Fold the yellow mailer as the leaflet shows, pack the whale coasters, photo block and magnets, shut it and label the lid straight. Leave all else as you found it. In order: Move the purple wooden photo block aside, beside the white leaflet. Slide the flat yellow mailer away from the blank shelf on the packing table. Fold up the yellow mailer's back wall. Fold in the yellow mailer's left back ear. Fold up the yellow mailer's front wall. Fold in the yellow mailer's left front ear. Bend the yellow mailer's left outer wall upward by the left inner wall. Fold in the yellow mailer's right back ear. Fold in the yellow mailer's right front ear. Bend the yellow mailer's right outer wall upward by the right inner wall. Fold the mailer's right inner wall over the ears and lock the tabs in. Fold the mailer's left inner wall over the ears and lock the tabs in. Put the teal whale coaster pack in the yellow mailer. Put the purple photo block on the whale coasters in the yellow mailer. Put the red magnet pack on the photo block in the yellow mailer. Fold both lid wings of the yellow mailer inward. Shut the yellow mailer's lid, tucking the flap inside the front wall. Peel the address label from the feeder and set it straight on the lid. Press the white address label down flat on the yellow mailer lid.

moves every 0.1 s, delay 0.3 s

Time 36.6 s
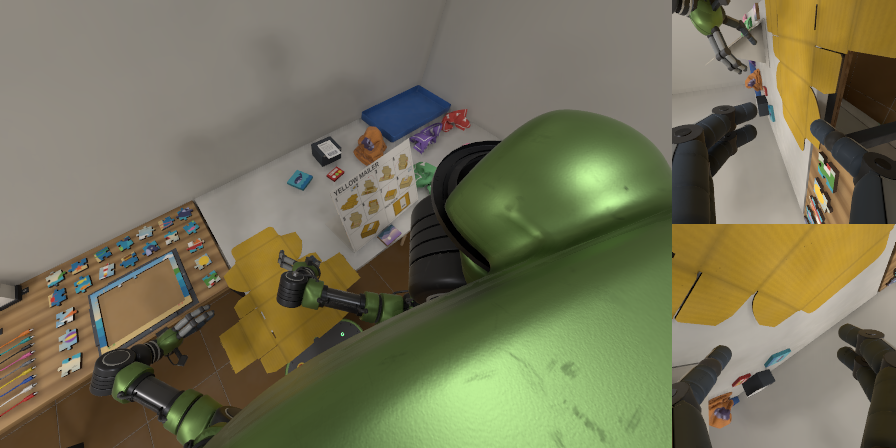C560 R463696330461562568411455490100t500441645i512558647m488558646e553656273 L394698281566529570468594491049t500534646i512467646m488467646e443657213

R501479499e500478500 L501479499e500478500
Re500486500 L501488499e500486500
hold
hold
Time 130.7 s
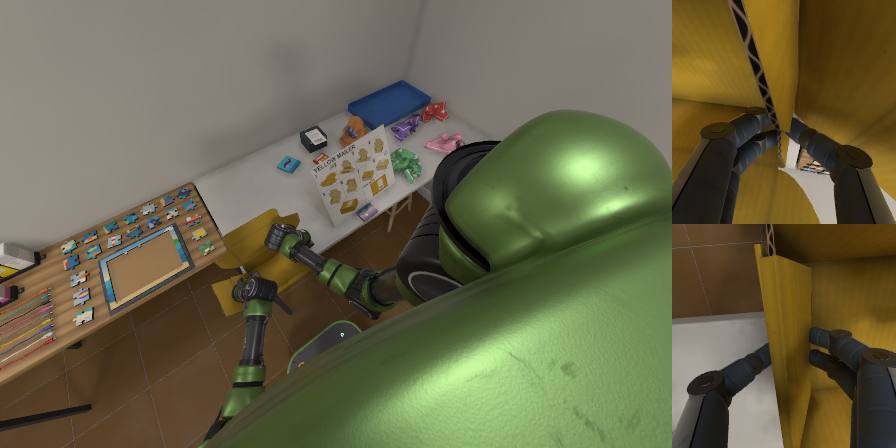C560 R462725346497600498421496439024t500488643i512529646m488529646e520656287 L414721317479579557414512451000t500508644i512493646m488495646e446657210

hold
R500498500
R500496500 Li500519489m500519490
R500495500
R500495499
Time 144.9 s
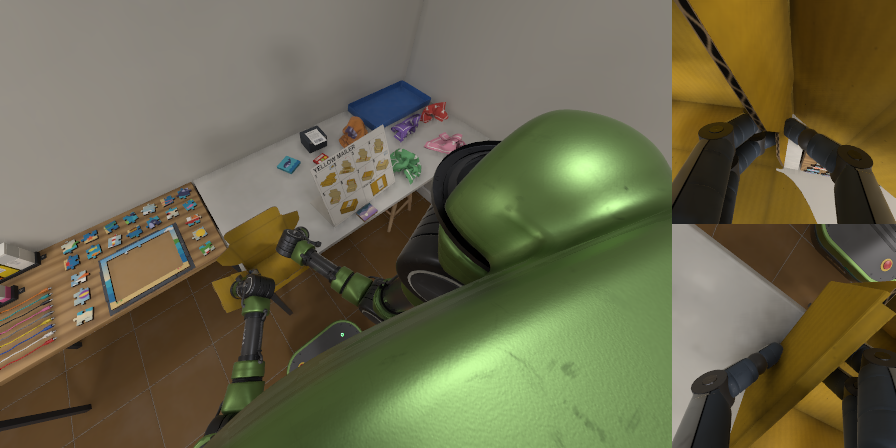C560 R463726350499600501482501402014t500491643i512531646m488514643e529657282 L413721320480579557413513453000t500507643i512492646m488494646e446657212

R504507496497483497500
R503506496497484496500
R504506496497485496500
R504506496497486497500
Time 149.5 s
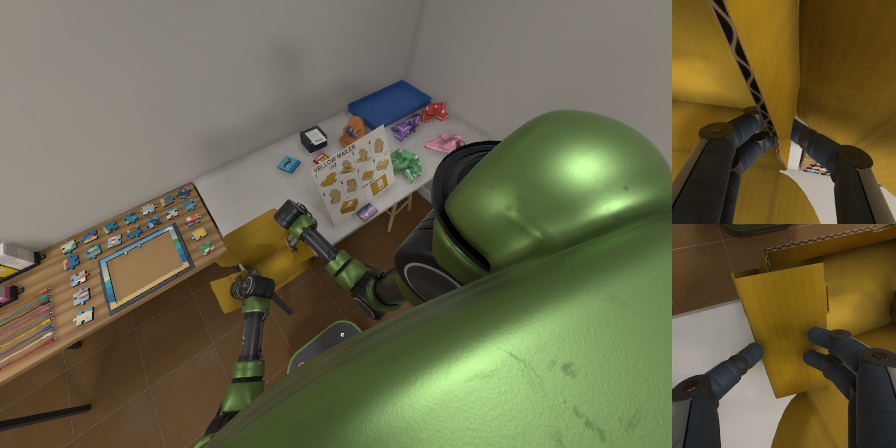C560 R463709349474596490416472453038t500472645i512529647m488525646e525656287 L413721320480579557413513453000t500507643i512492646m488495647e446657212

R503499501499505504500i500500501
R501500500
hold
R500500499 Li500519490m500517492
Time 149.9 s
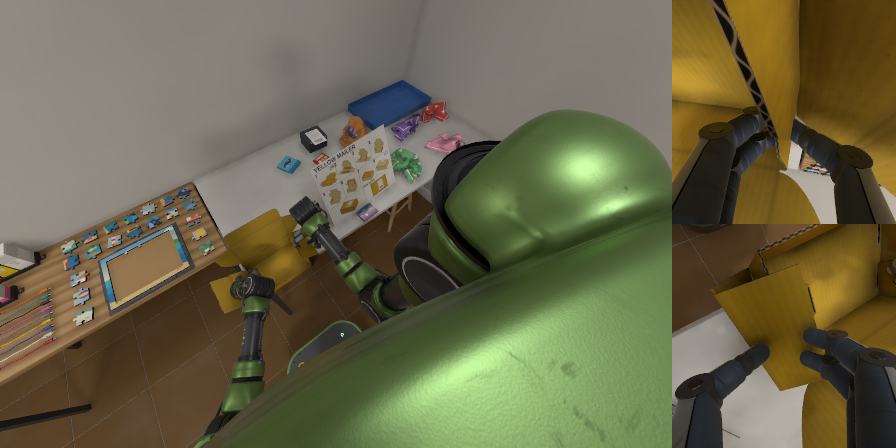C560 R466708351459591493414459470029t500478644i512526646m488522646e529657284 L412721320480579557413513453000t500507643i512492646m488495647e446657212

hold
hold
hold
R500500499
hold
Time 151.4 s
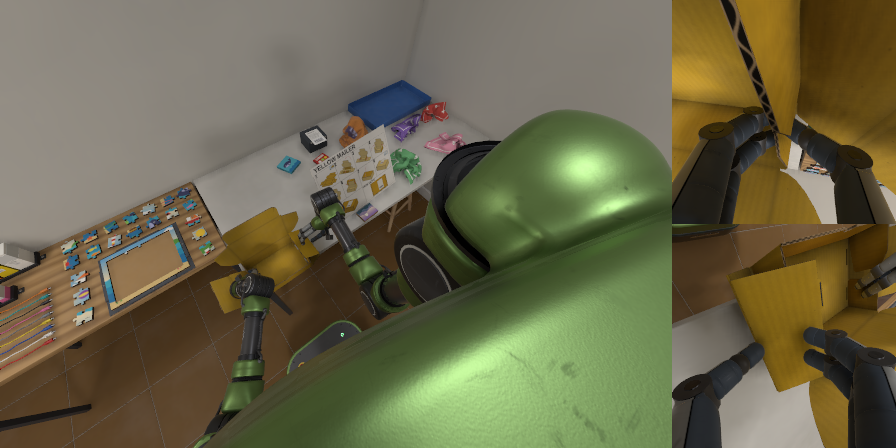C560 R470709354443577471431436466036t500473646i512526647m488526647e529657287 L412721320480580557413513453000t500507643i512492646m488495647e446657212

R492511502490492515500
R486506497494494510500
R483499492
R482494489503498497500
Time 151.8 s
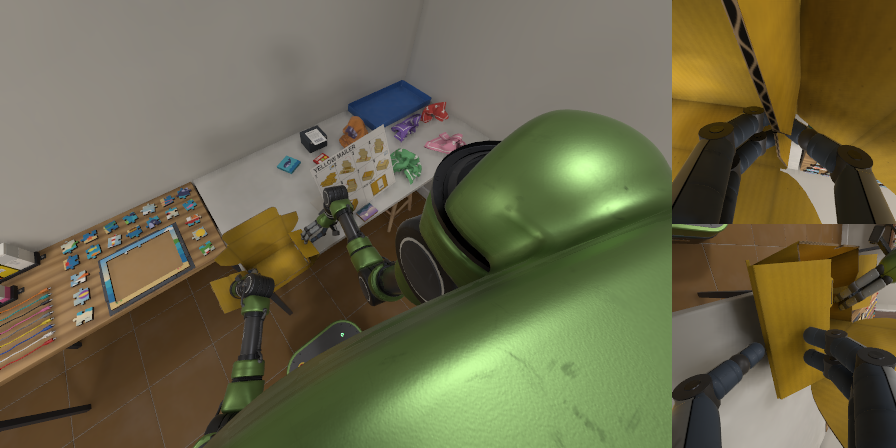C560 R470714356434560454450420467036t500473646i512526647m488526647e528656295 L412721320480580557413513453000t500507643i512492646m488495647e446657212

R483493487507500491500
R483496486510500486500
R484499487512500484500
R487500489513500483500
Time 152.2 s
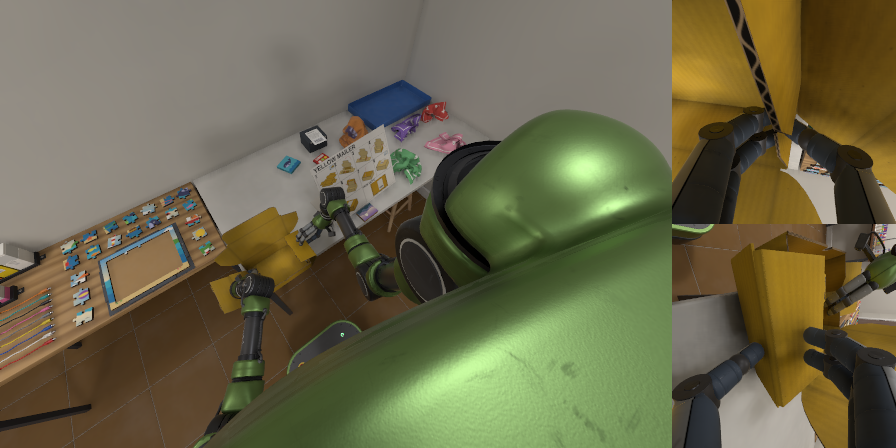C560 R464713354434556450455417466036t500472646i512526647m488526647e526655298 L412721320480580557413512452000t500507643i512492646m488495647e446657212

R490500492513500483500t500501500 Li500520489m500516492
R493500494513500483500
R494501495513500483500t500501499
R495502496513500483500
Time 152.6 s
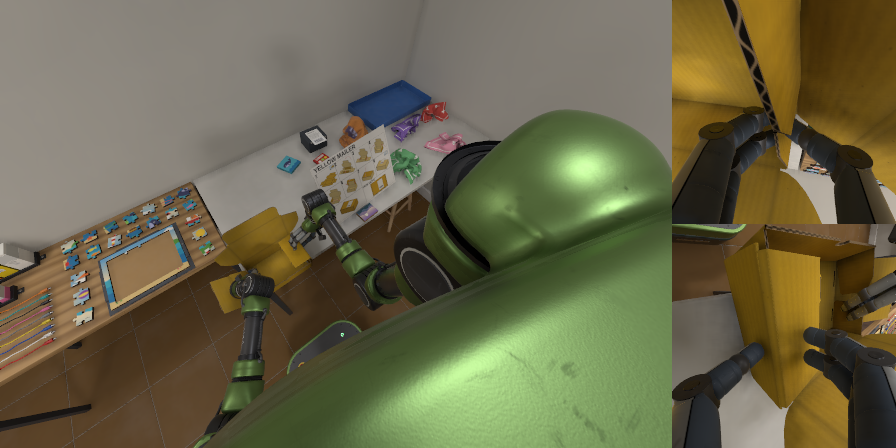C560 R459713350448575460440434455036t500472646i512526647m488526647e525656293 L412721320480580557413513453000t500507643i512492646m488495647e446657212

R495502496513500483500
R496504496513500483500t500501500
R496505496513500483500
R496507497512500483500
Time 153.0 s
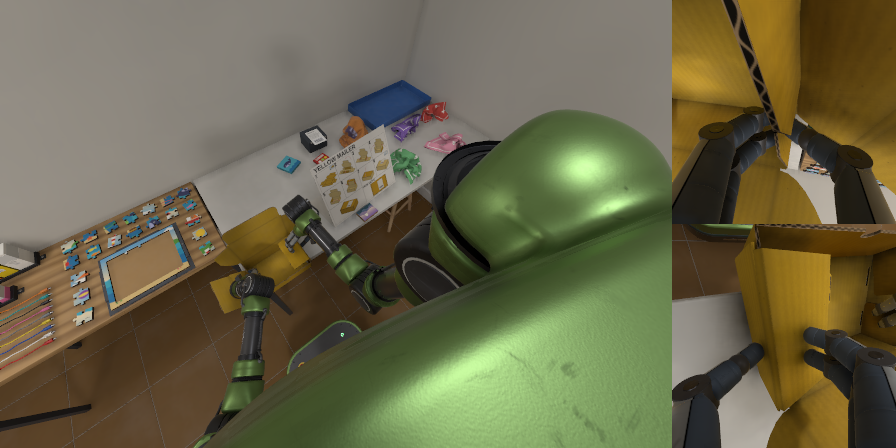C560 R458714349466590474428457446036t500473645i512526647m488526647e523656291 L412721320480580557413513453000t500507643i512492646m488495647e446657212

R497508497511500485500
R498507498508500490500
hold
hold
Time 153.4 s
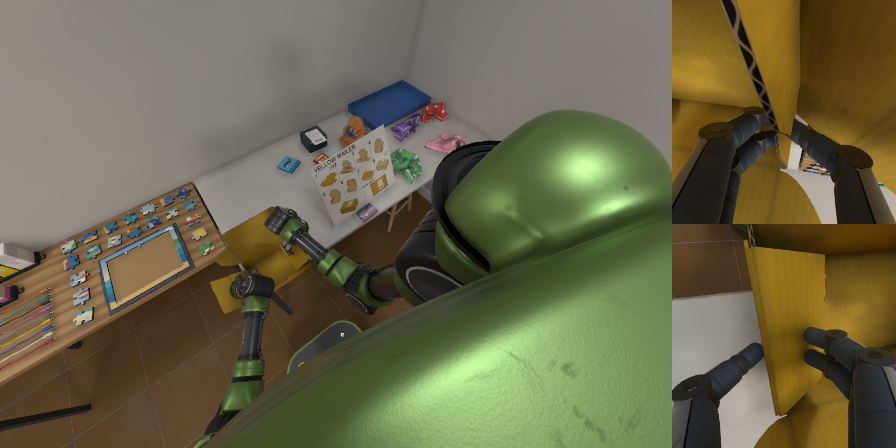C560 R457716348486598489421482441036t500473645i512526647m488526647e519655290 L412721320480580557413513453000t500507643i512492646m488495647e446657212

hold
R501501500t500500501i500495500
R502502500
R502503500500500499500t500504499i500497499m500497499
R502503500t500514495i500493497m500490497
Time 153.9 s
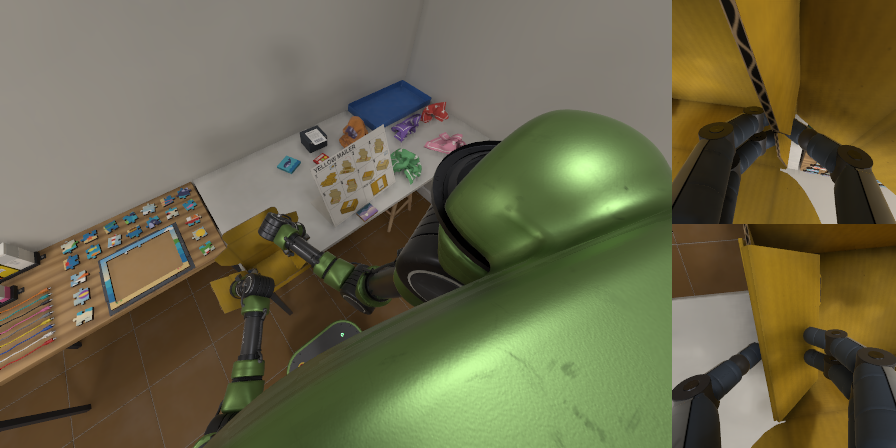C560 R457718348492599494420490440036t500473645i512526647m488526647e517655290 L412721320480580557413513453000t500507643i512492646m488495647e446657212

R502503501501500499500t500514495m500490497
R502503501t500513496i500491498m500491498
R501504501501500499500t500511497i500492498m500492498
R501505501501500498500t500511497i500491498m500491498
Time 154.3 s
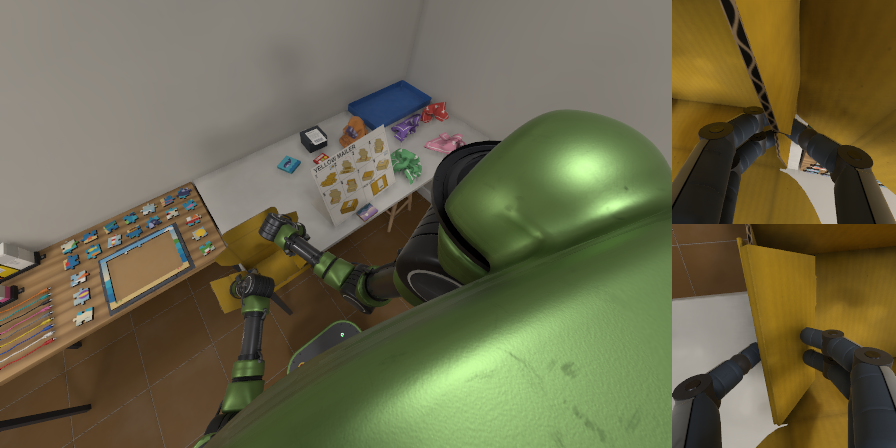C560 R457719348493600494420491440031t500475645i512523646m488523646e517655290 L412721320480580557413513453000t500507643i512492646m488495647e446657212

R501508502502500498500t500511497i500491498m500491498
R502510502502500498500t500512497i500490498m500490498
R502512503502500498500t500512496i500489497m500489497
R502514503502499497500t500513496
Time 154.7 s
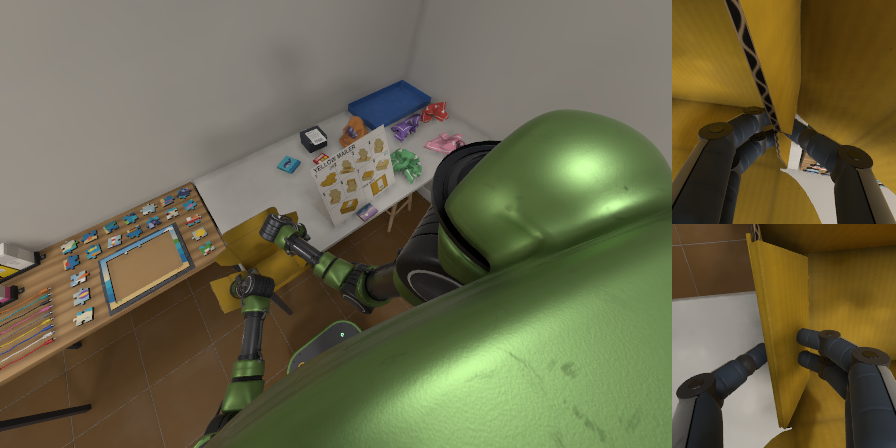C560 R458720349494600495420492440022t500481643i512519645m488519645e516655291 L412721320480580557413513453000t500507643i512492646m488495647e446657213

R502517502502494497500
R501520501502489497500t500513495i500487497m500488497
R501523500502485497500
R502525499502483497500t500515494i500485497m500487497
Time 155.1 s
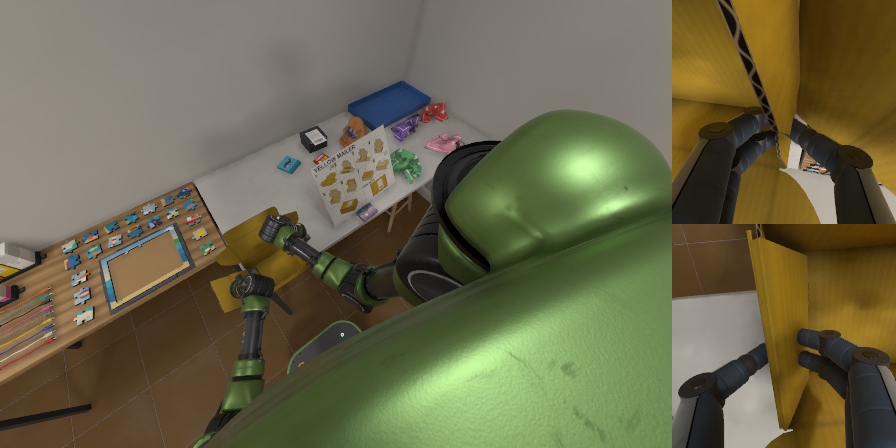C560 R458720351496600497420495440020t500482643i512519645m488519645e515654292 L412721321480579558413513453000t500507643i512492646m488495647e446658214

R504524498502481497500t500517494i500483496m500486497
R506522498501479497500t500519493m500485496
R507522497501477497500
R508522496501477497500 L500503501
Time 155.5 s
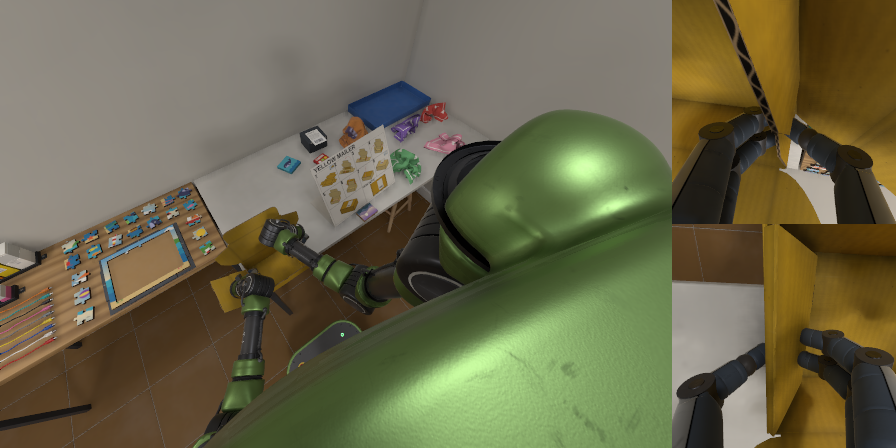C560 R457722351498600499431498428023t500480643i512523645m488519644e516655291 L412721321480579558413513453000t500507643i512492646m488495647e446658214

R508521496501482497500
hold
Ri500473493
hold
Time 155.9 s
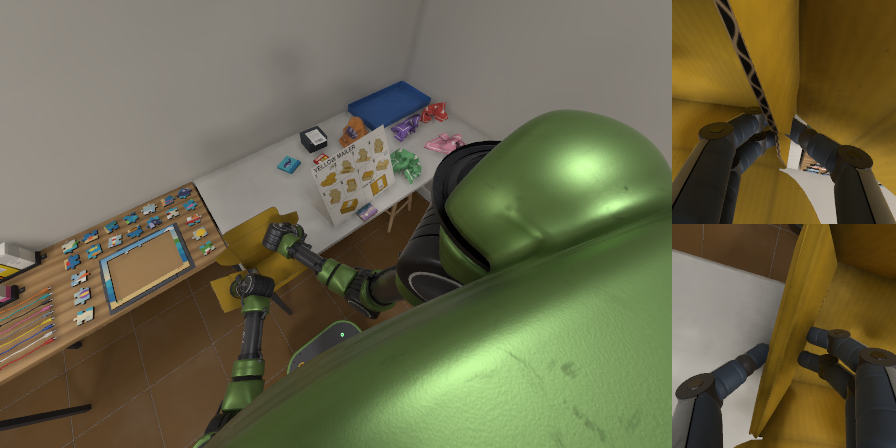C560 R457723351498600500449499414027t500480643i512529647m488519645e520656288 L412721321480579558413513453000t500507643i512492646m488495647e446658214

hold
R505513499500502496500t500510497i500486497m500492498
R503507501500510496500t500501500i500500501m500499500
R502507501500516497500t500498500i500502500m500501500
R502509501501517498500
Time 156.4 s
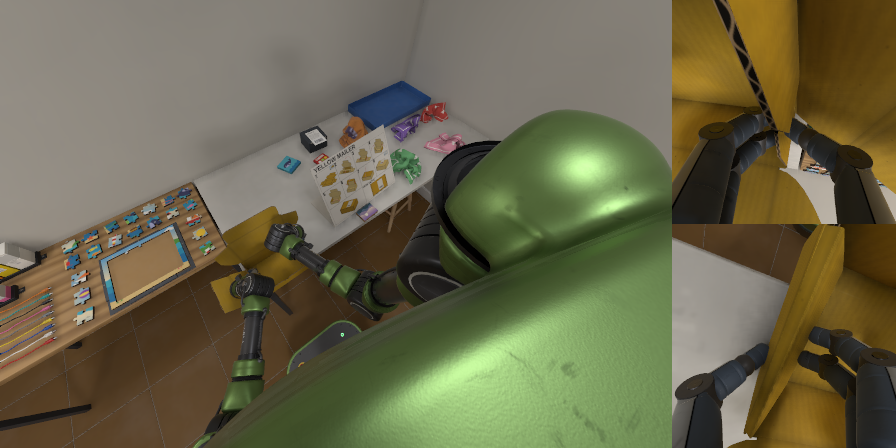C560 R457723351497600500453499412028t500479643i512530647m488519645e521656288 L412721321480579558413513453000t500507643i512492646m488495647e446658214

R502510500501512498500
R502509500
R502509499500502499500i500499500
R502509500m500495500
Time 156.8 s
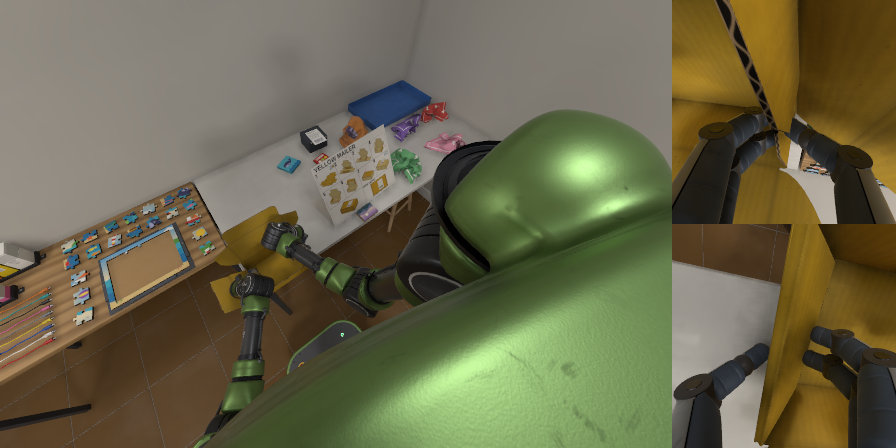C560 R457724350499600499438499421034t500478643i512532647m488524645e518655289 L412721320480580557413513453000t500507643i512492646m488495647e446657213

Rm500494500
Rm500493500
Rt500498501i500497499m500500501
Rt500501501i500495499m500498501
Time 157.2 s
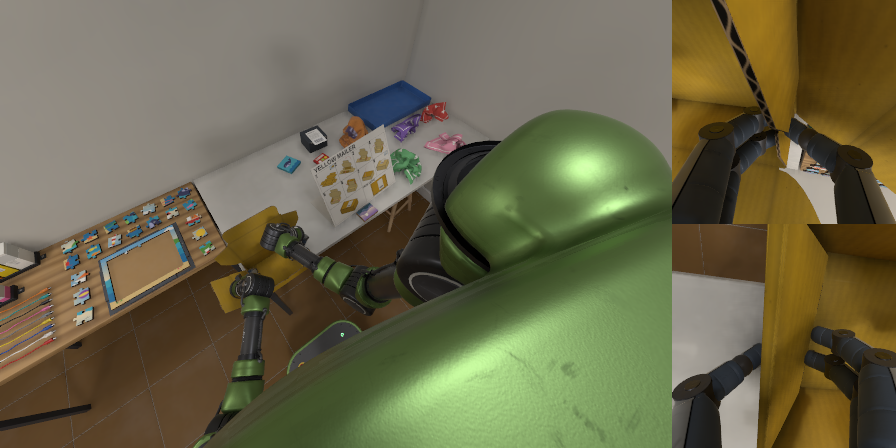C560 R457726350499600500434499425035t500477643i512533647m488525645e516655290 L412721321480580557413513453000t500507643i512492646m488495647e446657213

hold
Rt500505500i500493499m500495500
R503502499501497499500t500513496i500487497m500488497
R503502499501494499500t500520492i500480495m500481494
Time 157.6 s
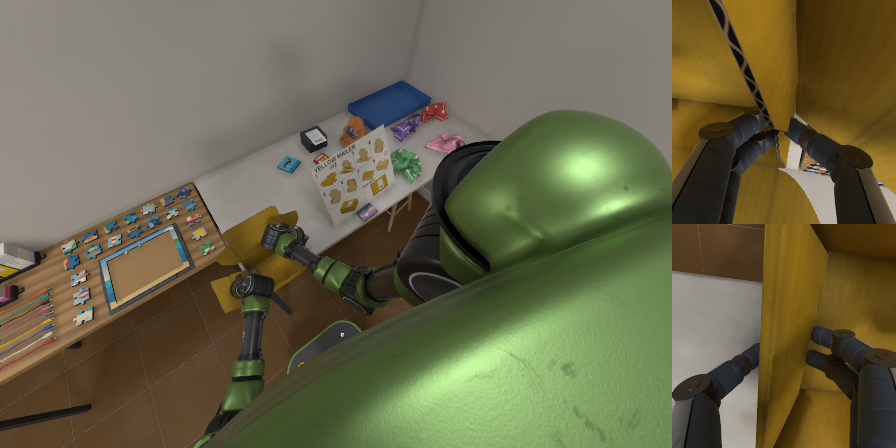C560 R457727350500600500434499425036t500476644i512532647m488527646e516655290 L412721321480580557413513453000t500507643i512492646m488494647e446657213

R503502499500492499500t500518492
R502501499500491500500t500519492i500480495m500482494
R503501498500489500500t500518493m500483495
R503501498500487500500i500480495
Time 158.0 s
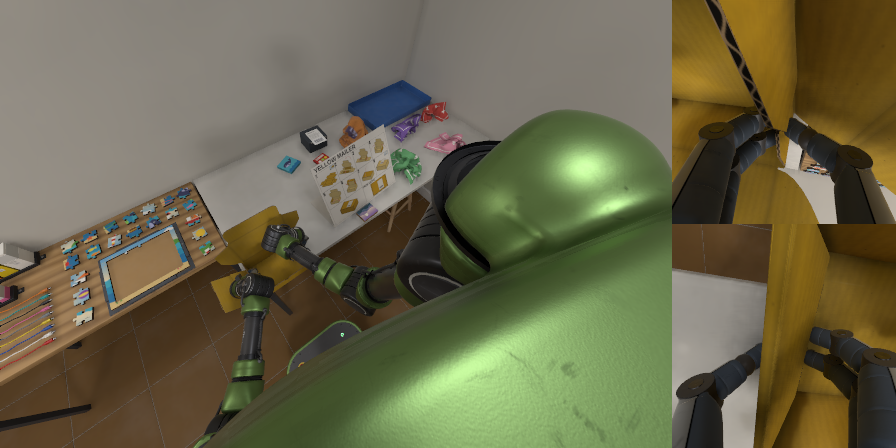C560 R458727350500600500437500422030t500480644i512530646m488524646e517655289 L412721320480580557413513453000t500507643i512492646m488494647e446657212

R504501497500485499500
R504501497500485499500
R503502497500488499500
R503502498i500478494m500487496
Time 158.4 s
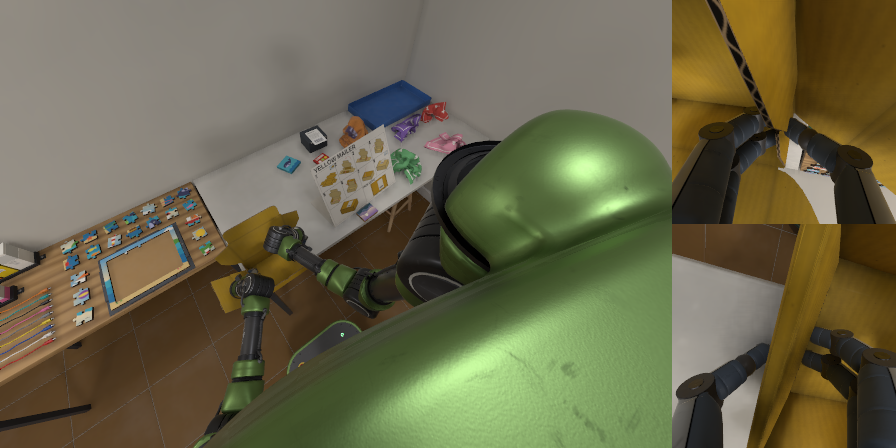C560 R458727350500600500447500416029t500480643i512531646m488522645e519655288 L413721320480580557413513453000t500507643i512492646m488494647e446657212

R503502498
hold
hold
R505502498500487500500
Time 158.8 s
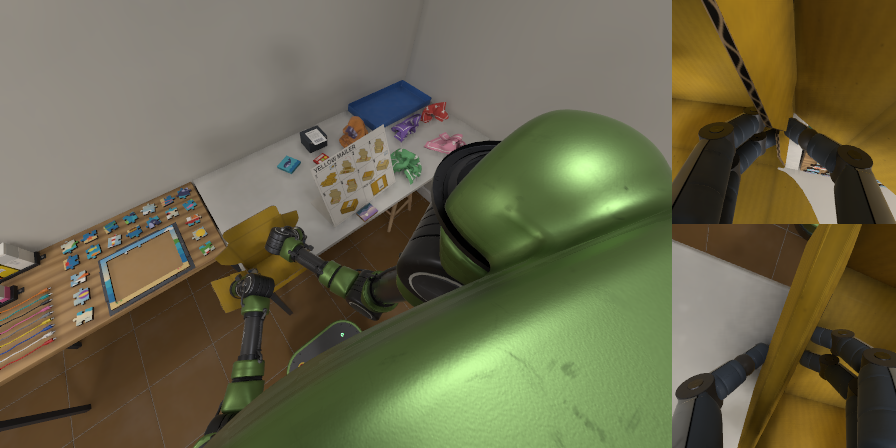C560 R458727350500600500454500411030t500479644i512532647m488521645e520656287 L413721320480580557413513453000t500507643i512492646m488494647e446657212

R506503498501479500500
R508503498501474500500
R508504498501473499500t500520492i500477495m500490497
R508504499501475498500
R507505498500477498500m500493498
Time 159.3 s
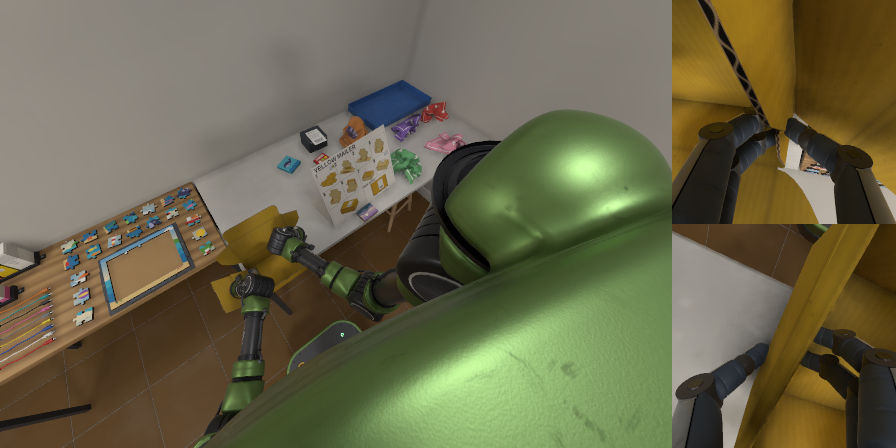C560 R458727350499600500461500408031t500479644i512533647m488520645e523656286 L413721320481580557413513453000t500507643i512493646m488494647e446657212

R507505498500478498500
R507505497500478498500m500495499
R507505497499479497500
R507504497498480496500t500525490m500497499
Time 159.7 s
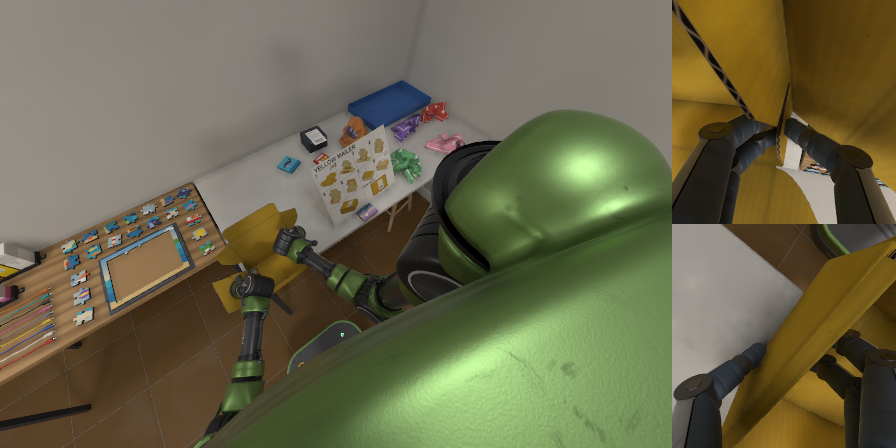C560 R459727351498600500482500402035t500476645i512537647m488518645e526657284 L413720320481580557413513453000t500507643i512493645m488494647e446657212

R507504497498480496500
R506503496498480496500 Li500516492m500519490
R506503495498482497500m500491496
hold
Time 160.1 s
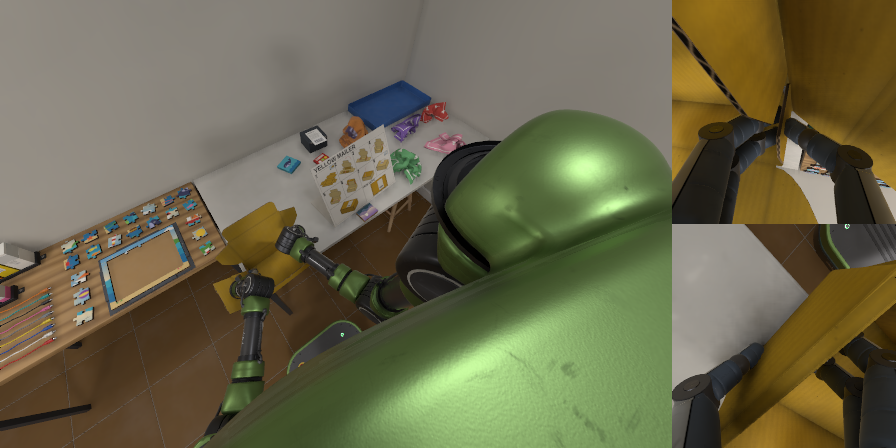C560 R459727351499600498495498400038t500473645i512540647m488517645e527657283 L413720320481580557413513453000t500507643i512493645m488494647e446657212

hold
hold
R506504493499492497500
R504504493499499497500
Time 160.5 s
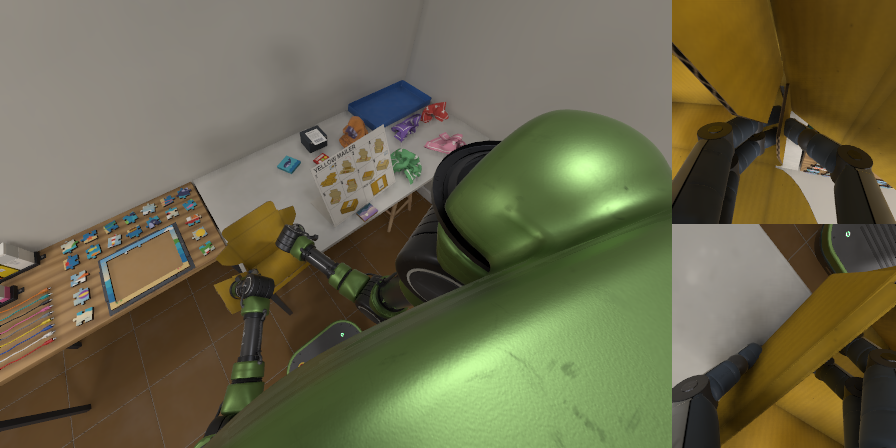C560 R459727351500600497500497400040t500471645i512540648m488516644e527657283 L413720320481580557413513453000t500506643i512492645m488493647e446657212

R503503493500504498500
R500503494501507499500
R499503495501510499500
R498503496502512500500
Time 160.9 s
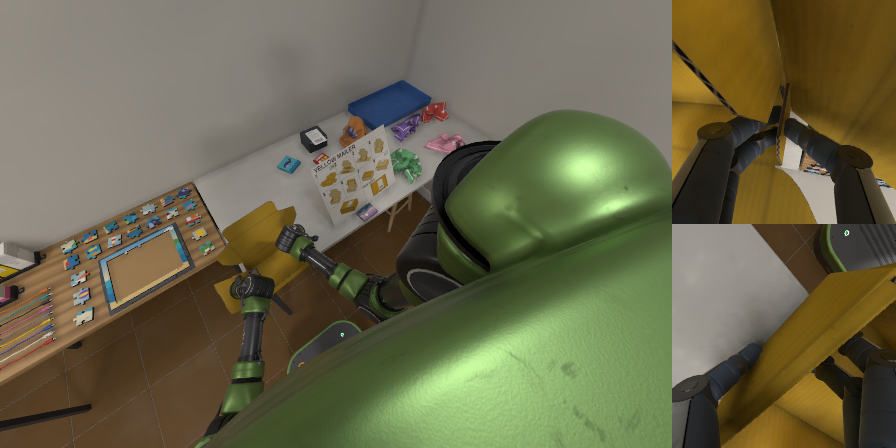C560 R460727351501600497496497400039t500471645i512539648m488516644e526657284 L413720320481580557413513453000t500506643i512492645m488493647e446657212

R497503497502512500500
R497503497502512500500i500477495m500491497
R498503498501512500500
R498503498501512500500
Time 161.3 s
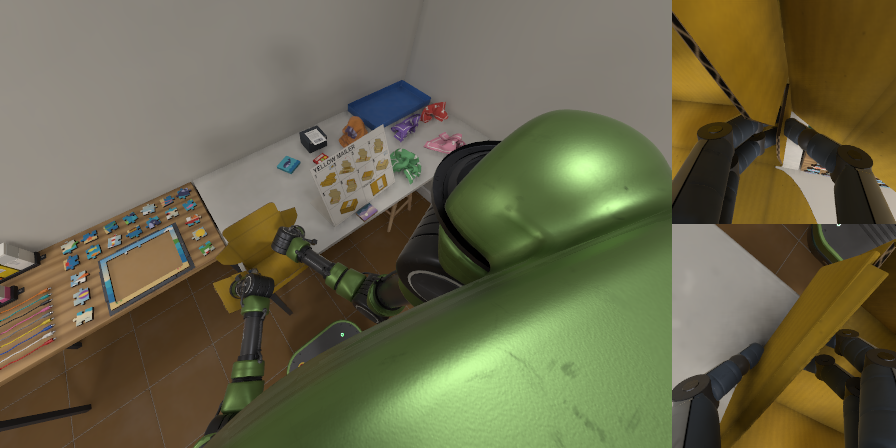C560 R459727350501600498480498402035t500474645i512535647m488516643e524657285 L412721320481580557413513453000t500507643i512492645m488493647e446657212

R498503498501512500500i500482496m500490497
R498503498501511500500
R499503498501508500500
Rt500522492i500486497m500488496
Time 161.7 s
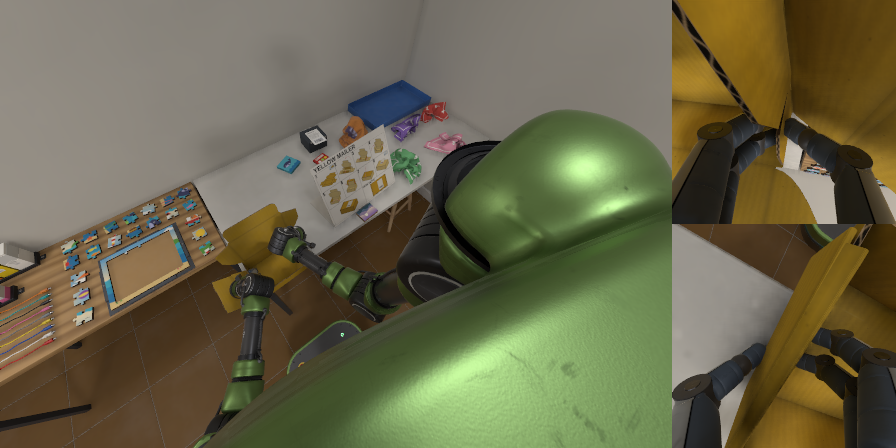C560 R459727350501600499465500407030t500476644i512530646m488516643e522656286 L412721320480580557413513453000t500507643i512492645m488494647e446657212

R500502498500501500500
hold
hold
R500503497500494500500
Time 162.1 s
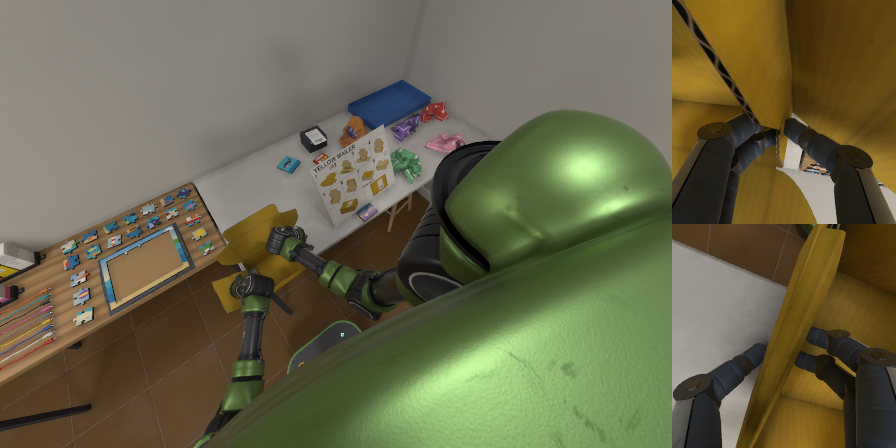C560 R458727350500600500455500411028t500477644i512528646m488516644e520656287 L412721320480580557413513453000t500507643i512492645m488494647e446657212

R500503496501488500500
R500503496501484500500
R500504495501483501500
R501504495501482501500
R501504494500481500500
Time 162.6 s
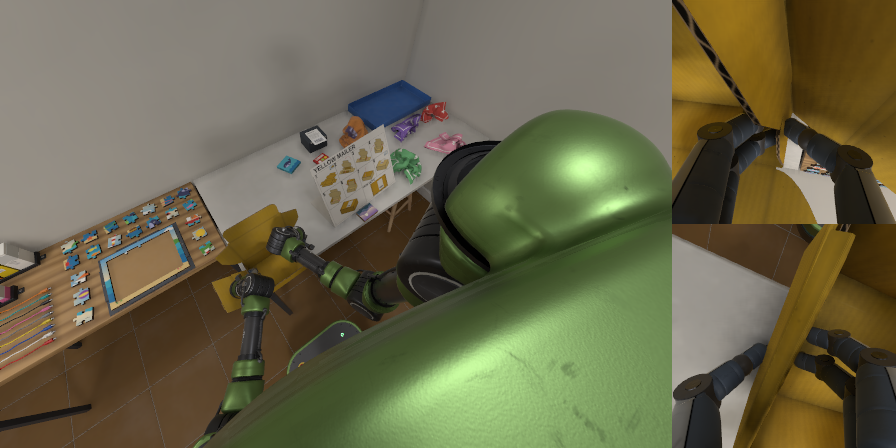C560 R458727350500600500460500408028t500477644i512528646m488515643e521656286 L412721320480580557413513453000t500507643i512492645m488494647e446657212

R501504494500480499500i500484497m500492497
R502504495499480499500
R502504496499480499500i500481496m500494497
R502504496499479498500
